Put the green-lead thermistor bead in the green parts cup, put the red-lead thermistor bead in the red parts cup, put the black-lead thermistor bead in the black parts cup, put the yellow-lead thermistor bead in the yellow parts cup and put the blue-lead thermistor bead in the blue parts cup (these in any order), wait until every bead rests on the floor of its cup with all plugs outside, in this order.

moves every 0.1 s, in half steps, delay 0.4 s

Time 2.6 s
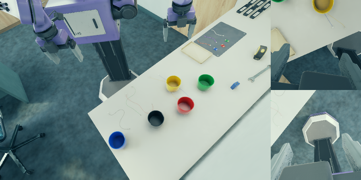C559 R415606351500600500400500499094e343549394 L530616379500600500400500499094e460538419

hold
R500496500 L500496500
R500484500e500484500 L500484500e500484500
R500468500e500468500 L500468500e500468500
R500448500e500450500 L500450500e500452500
R499434502e500442503 L499434502e499442504
R499430502e500438503 L499430502e499440504
R500432500e502438501 L500432500e499440504
R500438500e500440500 L500436500e500440500
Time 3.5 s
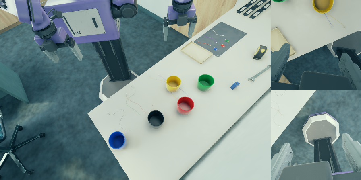C559 R415603350500600500400500499094e343548395 L530614379500600500400500499094e460537419

R500438500e500440500 L500438500e500440500
R500440500e500440500 L500440500e500440500
R500440500e500440500 L500442500e500440500
R500442500e500440500 L500442500e500440500
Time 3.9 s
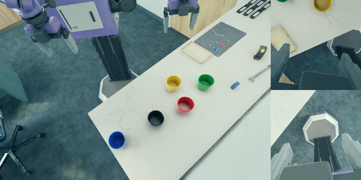C559 R415593351500600500400500499094e343539395 L530603379500600500400500499094e460528420

R500442500e500440500 L500442500e501440498
R500448500e498442499 L500448500e500440497
R500460500e498450496 L500460500e501448496
hold
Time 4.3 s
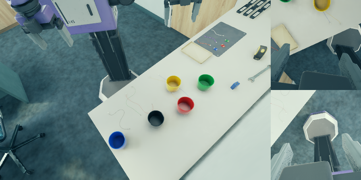C559 R415584351500600500400500499094e343530395 L530594379500600500400500499094e460519420

hold
hold
hold
R489498504 L500510497500496500500
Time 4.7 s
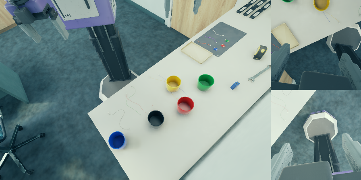C559 R415576351500600500400500499094e343521395 L530587379500600500400500499094e460511419

R479498509 L498528493500492500500
R461500514 L497558485500484500500
R452500516 L497588476500478500500
R452500516 L496620468500470500500e522522432
R460500513 L496642462500464500500e530532417
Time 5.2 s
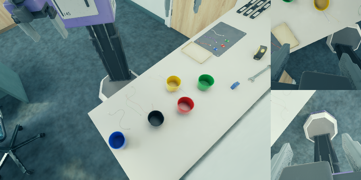C559 R415576351500600500400500499094e343519394 L530586379500600500400500499094e460508419

R474500509 L496658459500460500500e536542407
L496664459500456500500e544550403
L496668459498456499500e550558403
L496668459498456499500e554566404
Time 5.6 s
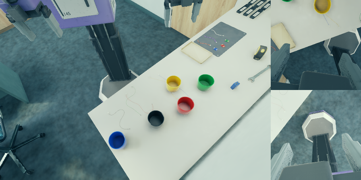C559 R408576353500600500400500499094e337519396 L530597376500600500401500489094e462510413

L496666459498456499500e557576407
L494664458498456499500e558584412
L496654459498460499500e553586421
L496638465498464499500
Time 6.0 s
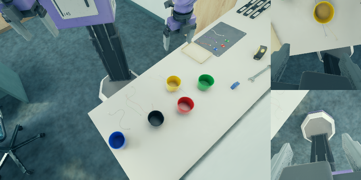C559 R405576354500600500400500499094e334519398 L529621370499600501405500469094e468517399

L497608473498472499500
L497578482498478499500
L498546487
hold
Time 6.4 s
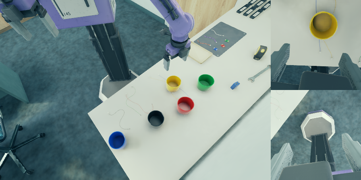C559 R405576354500600500400500499094e334519398 L529646363500600501414500448094e477529385

hold
hold
L500500500
hold
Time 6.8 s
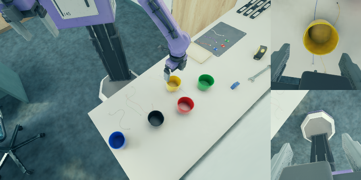C559 R405576354500600500400500499094e334519398 L528660360500600501422500438094e481538378

L500502500
L493512499
L487526497
L485546495
L490562496
L496560499e521540481
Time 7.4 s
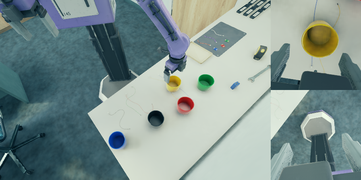C559 R405576354500600500400500499094e334519398 L528661360500600500422500437094e482539378

L499548502e517534486
L500528500e512520492
L499514502e505510497
Le504504498
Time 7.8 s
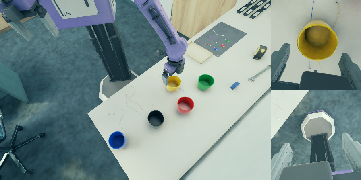C559 R405576354500600500400500499094e334519398 L526666359500600500422500437094e483542376

L499500502500500500481
L500500500
hold
hold
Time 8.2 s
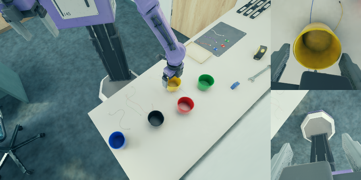C559 R405576354500600500400500499094e334519398 L526673359500600500422500437094e485546375

hold
L498500499499500502496
L500498500
L502490501
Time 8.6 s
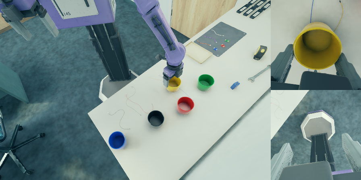C559 R405576354500600500400500499094e334519398 L526673359500600500422500437078e485546375

L506482505
L515480516
L526482525
L534492534
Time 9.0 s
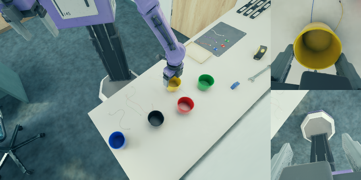C559 R405576354500600500400500499094e334519398 L526673359500600500422500437078e486546375

L538502536
L532512530
L523518520501500498500e523516498
L512518510e510516495
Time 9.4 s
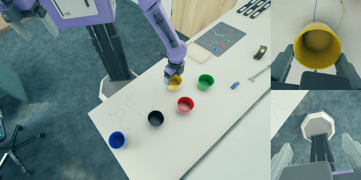C559 R405576354500600500400500499094e334519398 L528670361499600500422499437078e487544376

Le504512495
L502508501
L500504500500500500516
hold
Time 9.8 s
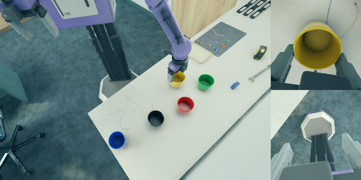C559 R405576354500600500400500499094e334519398 L533671365499600500422499437078e492544377

L500502500
hold
R500500500 L499496502
L499482502
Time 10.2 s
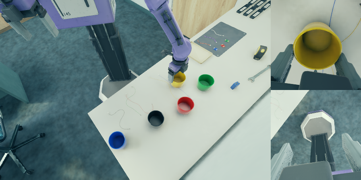C559 R405576354500600500400500499094e334519398 L533673366500600500422500437087e493545377

L499464502
L500446500
L500434500e466458515
L500440500e467462514
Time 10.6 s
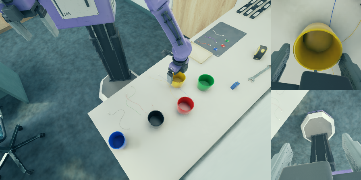C559 R405576354500600500400500499094e334519398 L534673366500600500422500437094e493545377

L500450500e472472510
L500468500e483482507
Le490490505
hold
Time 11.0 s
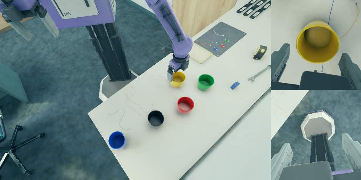C559 R405576354500600500400500499094e334519398 L533667366500600500422500437094e490541378

hold
hold
L499500502
L497500503500500500460
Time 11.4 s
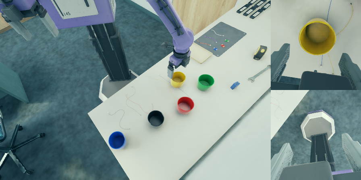C559 R405576354500600500400500499094e334519398 L533661366500600500422500437094e487537380

L489502506500500500460
L476504516500498500460
L451508529500496500465
L428516543
L412534553498494499500e499482513
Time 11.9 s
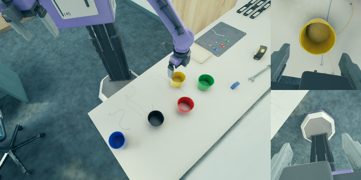C559 R405576354500600500400500499094e334519398 L533660366500600500422500437092e486537380

L406554559
L414574553500494500500
L431586546
L450578533
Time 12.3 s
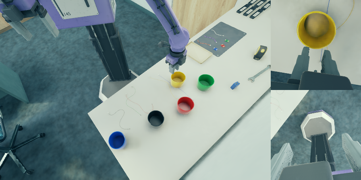C559 R405576354500600500400500499094e334519398 L528661369500600500423500436026e485535381

L466562524
L481536513
hold
hold
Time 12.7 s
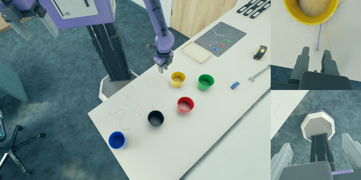C559 R405576354500600500400500499094e334519398 L516669376500600499425500434026e492535382

hold
hold
hold
L499500502
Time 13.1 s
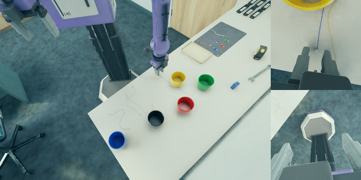C559 R406576354500600500400500499094e334519398 L511679380500600500425500434026e508540386

L497504503
L495508503500502500500e540510521
L493512505e547514525
L493512505500504500500e546516524
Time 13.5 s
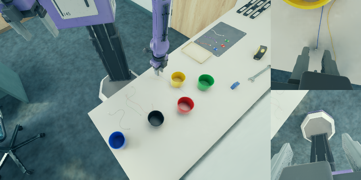C559 R405576354500600500400500499094e334519398 L511679380500600500425500434026e508540387

L493514505e538518517
L493514505500504500500e531518513
L492514503e528518511
L495514503e522518508
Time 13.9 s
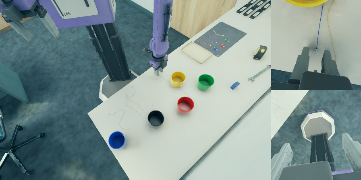C559 R405576354500600500400500499094e334519398 L510680380500600500425500434026e512541389

L496514502e519518506
L499516502e516518503
L500516500e514518502
L500516500e513518501
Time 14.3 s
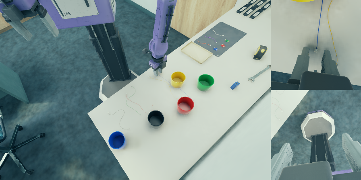C559 R405576354500600500400500499094e334519398 L509682381500600500424500435026e517544391

L500514500e511518502
L500500500
hold
hold
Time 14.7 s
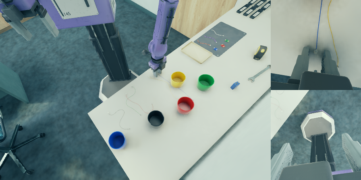C559 R405576354500600500400500499094e334519398 L509684381500600500424500436026e520547392

hold
hold
hold
L498500499
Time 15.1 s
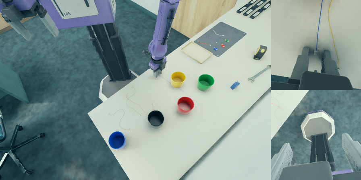C559 R405576354500600500400500499094e334519398 L509685381500600500424500435026e521547392

L488502495499502504500
L474506488495504509500e504508498
L450510481491506519500e508518499
L423516470488510529500e514528499
L391520464486514541500e524542503
L358524459485516553500e534558503
L511502496501498496505
R500502494
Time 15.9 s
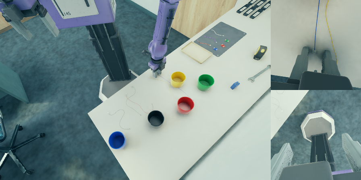C559 R406576354500600500400500499094e334519398 L508684380498600499423498436028e520547392

hold
hold
hold
L504490501500498500495
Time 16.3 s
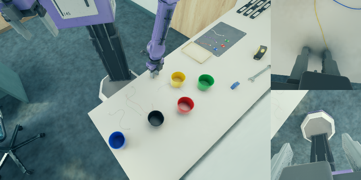C559 R405576354500600500400500499094e334519398 L504684379495600497422494438032e519547391

L503480500501496498500
L502464494501484498500
L500456484503470497500
L502456473504442498500e349454436
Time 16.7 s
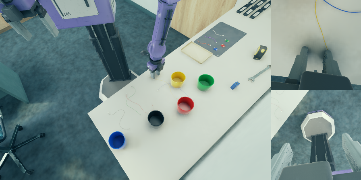C559 R405576354500600500400500499094e334519398 L505684379496600497422495438031e519547391

L503464460504418498500
L502476449504396498500
L501486440504382498500
L503494436504374498500
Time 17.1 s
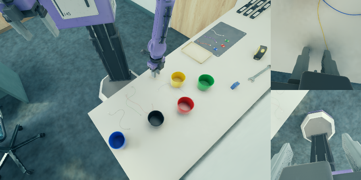C559 R406576354500600500400500499094e334519398 L506680378497600498426496433026e514542389

L504498437503368500500e392534469
L504502437501366498500
L503504436500368500500
R500500500 L503510436500376500500
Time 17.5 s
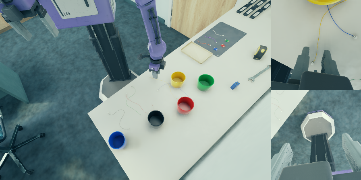C559 R405576354500600500400500499094e334519398 L506676372499600499464499407026e488539379

L504514440500390500500
L505518451500412500500e473540485
L505518464500436500500
L501512477500462500500
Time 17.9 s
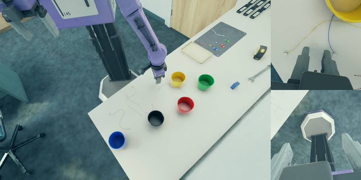C559 R405576354500600500400500499094e334519398 L507676363500600500531500405026e473545374

L499506489500480500500
hold
hold
hold
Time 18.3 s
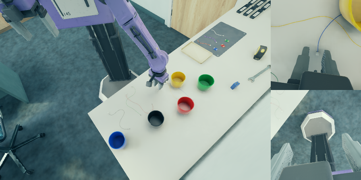C559 R405576354500600500400500499094e334519398 L508678354500600500573500432026e469551372

hold
L497514495
L494526489
L491534489498498499500
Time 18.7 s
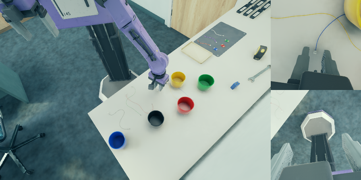C559 R405576354500600500400500499094e334519398 L508679353500600500579500438026e468552371

L494532492
L495522496
L498512499500500500474
hold
L500502500
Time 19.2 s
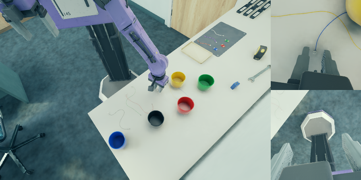C559 R405576354500600500400500499094e334519398 L507682352500600500579500439026e468554371

hold
L501498498
L503488497
L508472494
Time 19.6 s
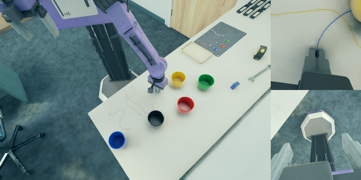C559 R405576354500600500400500499094e334519398 L506684351500600500579500439005e469557370

L522444484
L535418475500502500500
L557392462500504500500e491452519
L573376455501506498500
